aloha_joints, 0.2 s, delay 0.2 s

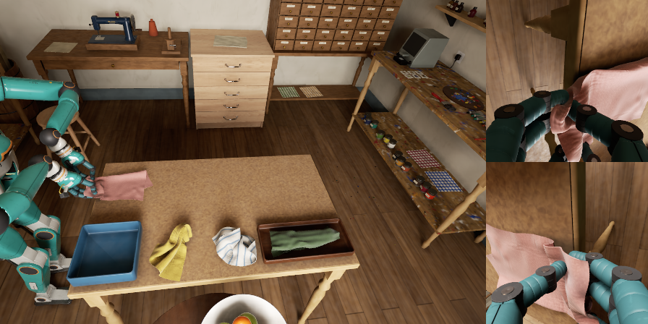R joints 77 43 -84 119 -138 75 99, 433 -43 34, 47 13 -87, -88 1 -47, 1, tips 0 -9 146, 12 9 147, -12 9 147. L joints 69 42 -76 122 -139 81 96, 408 43 33, 43 -15 -89, 90 1 43, 0, tips 0 5 143, 12 -6 145, -12 -6 145. Torso joints 485. Base. Camera 896 -891 1000, 14 71 -69, 99 -13 7
[1.207, 0.738, -1.330, 2.138, -2.419, 1.407, 1.668, 0.00, 0.000, 0.005, 0.143, 0.012, -0.006, 0.145, -0.012, -0.006, 0.145, 1.336, 0.748, -1.461, 2.081, -2.412, 1.307, 1.728, 0.00, 0.000, -0.009, 0.146, 0.012, 0.009, 0.147, -0.012, 0.009, 0.147, 0.485, 0.000, 0.000, 0.000]

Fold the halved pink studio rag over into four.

[1.207, 0.740, -1.330, 2.140, -2.426, 1.409, 1.670, 0.00, 0.000, -0.010, 0.135, 0.012, 0.007, 0.139, -0.012, 0.007, 0.139, 1.336, 0.748, -1.459, 2.082, -2.405, 1.309, 1.726, 0.00, 0.000, -0.002, 0.146, 0.012, 0.002, 0.147, -0.012, 0.001, 0.147, 0.485, 0.000, 0.000, 0.000]
